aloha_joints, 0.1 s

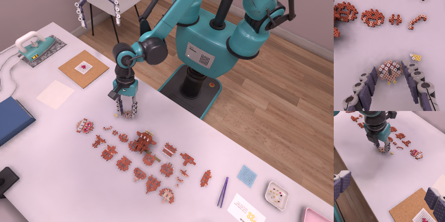R joints 44 15 138 53 91 91, 464 -316 228, 54 59 -60, 72 -69 -3, 116. L joints -30 50 138 -19 77 56, 634 -75 30, 35 16 -92, 41 -91 0, 44. Torso joints 78. Camera 784 190 651, -38 -19 -91, -58 81 7
[-0.517, 0.876, 2.409, -0.325, 1.343, 0.981, 0.38, 0.775, 0.259, 2.412, 0.929, 1.590, 1.586, 1.00, 0.078]

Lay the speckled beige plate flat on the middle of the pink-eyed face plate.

[-0.514, 0.825, 2.327, -0.314, 1.316, 0.920, 0.33, 0.775, 0.259, 2.412, 0.929, 1.590, 1.586, 1.00, 0.078]
